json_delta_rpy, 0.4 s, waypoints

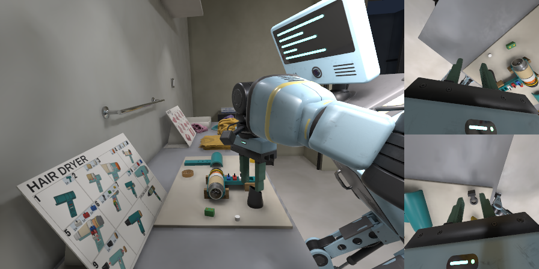R 443 -396 68, 0 0 -100, -89 -45 0, 36. L 427 271 185, -1 -1 -100, 64 -77 0, 41. Base. Camera 441 748 424, 21 -95 -23, -98 -21 -5

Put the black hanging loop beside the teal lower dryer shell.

{"right": {"position": {"x": -1.0, "y": -0.2, "z": -29.6}, "rotation": {"roll": 0.5, "pitch": -0.1, "yaw": 0.0}}, "left": {"position": {"x": 0.1, "y": -0.7, "z": -0.1}, "rotation": {"roll": 0.1, "pitch": 0.1, "yaw": -0.1}}}
